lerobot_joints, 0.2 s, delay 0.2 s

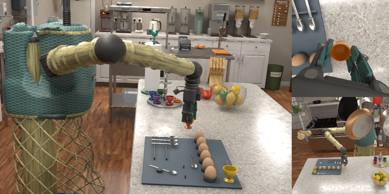R joints 114 46 59 105 -77 -74 -113, 738 -231 94, -1 0 -100, 26 97 0, 48. Torso joints 687. Base. Camera 751 -1897 665, -13 95 -28, 99 15 4
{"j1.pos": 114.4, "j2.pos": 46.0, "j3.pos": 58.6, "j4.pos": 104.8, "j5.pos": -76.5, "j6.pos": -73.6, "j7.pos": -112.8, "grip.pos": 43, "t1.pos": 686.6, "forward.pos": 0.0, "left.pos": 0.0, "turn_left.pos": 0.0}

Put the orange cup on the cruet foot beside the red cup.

{"j1.pos": 113.2, "j2.pos": 37.3, "j3.pos": 61.1, "j4.pos": 104.2, "j5.pos": -74.7, "j6.pos": -72.1, "j7.pos": -105.0, "grip.pos": 34, "t1.pos": 686.2, "forward.pos": 0.0, "left.pos": 0.0, "turn_left.pos": 0.0}
